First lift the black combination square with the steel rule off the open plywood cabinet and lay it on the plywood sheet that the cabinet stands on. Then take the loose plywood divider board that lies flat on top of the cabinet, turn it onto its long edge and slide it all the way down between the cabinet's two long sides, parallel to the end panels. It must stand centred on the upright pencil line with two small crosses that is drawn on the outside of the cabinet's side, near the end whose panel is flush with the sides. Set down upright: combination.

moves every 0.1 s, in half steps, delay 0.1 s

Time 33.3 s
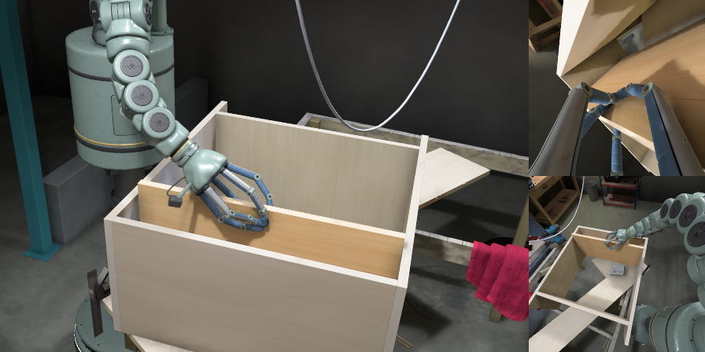C529 R509669501576561477528501596025t500499690i506498692m516523690r484522690l494498692e436579548

R498492504
hold
R498496502
R498504502
R498512502
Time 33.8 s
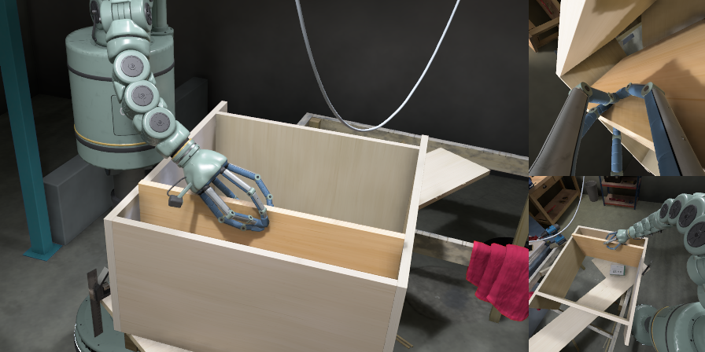C529 R510670501576561477528501596025t500499690i506498692m516522690r484522690l494498692e436580549

R496516502
R496514502
R498510502
R498506502
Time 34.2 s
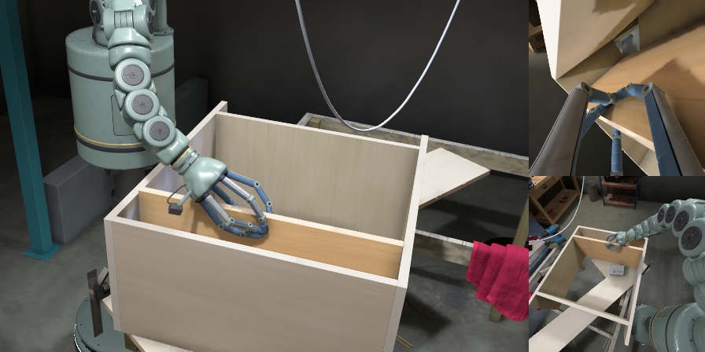C529 R509674501576561477528501596025t500499690i506498692m516522690r484522690l494498692e438585548

R498504502e497502492
R498500502
R496498502
hold
